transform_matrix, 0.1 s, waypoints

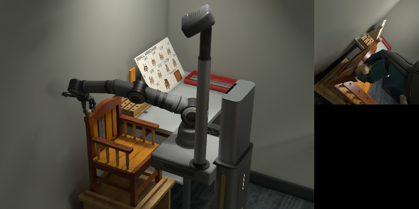R 607 68 524, 0 0 -100, 3 -100 0, 30, tips 13 18 105, 17 61 105, 4 60 105. Base. Camera -818 1865 1782, 44 -77 -47, -87 -50 0
matrix: 0.999 0.032 -0.004 0.607 0.032 -0.999 -0.003 0.068 -0.004 0.003 -1.000 0.524; gripper: 0.030; thumb: 0.013 0.018 0.105; index: 0.017 0.061 0.105; middle: 0.004 0.060 0.105
base: 0.000 0.000 0.000

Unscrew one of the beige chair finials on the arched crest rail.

matrix: 0.997 0.081 -0.004 0.607 0.081 -0.997 -0.004 0.067 -0.004 0.004 -1.000 0.524; gripper: 0.010; thumb: 0.013 0.024 0.105; index: 0.017 0.057 0.105; middle: 0.004 0.055 0.105
